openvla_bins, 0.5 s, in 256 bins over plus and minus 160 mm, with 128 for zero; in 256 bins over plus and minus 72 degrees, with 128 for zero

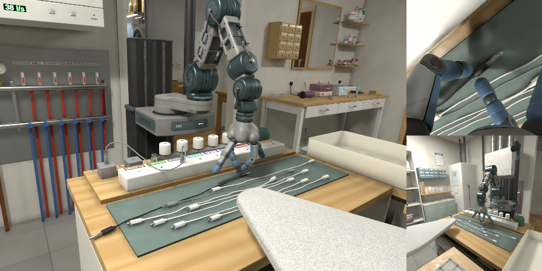R 129 104 932, -4 96 28, 67 23 -71, 12, tips 0 -17 156, 121 0 140, 0 14 155, -121 0 140. Base. Camera 1180, 4 -96 -28

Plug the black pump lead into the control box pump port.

132 138 128 128 128 128 32 128 128 128 128 128 128 128 128 128 128 128 128 128 128 128
